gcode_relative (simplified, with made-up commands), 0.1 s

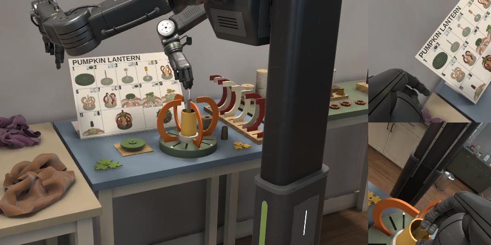R 398 -45 1010, -6 -10 -99, -95 31 3, 14, tips 13 26 105, 20 52 106, 5 53 105, -8 34 56, -18 33 50. L 574 334 1111, 0 0 -100, -82 57 0, 45, tips 13 0 104, 13 -79 105, 6 -37 62, -8 -34 55, -18 -32 50. Base. Camera -823 1020 1472, 71 -61 -35, -65 -76 1

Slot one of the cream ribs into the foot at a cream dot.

T1 G91 G1 X-1.4 Y-23.7 Z0.6 A1.6 B-0.7 C0.1 S13.9
T2 G91 G1 X0.0 Y0.0 Z0.0 A0.0 B0.0 C0.0 S45.7
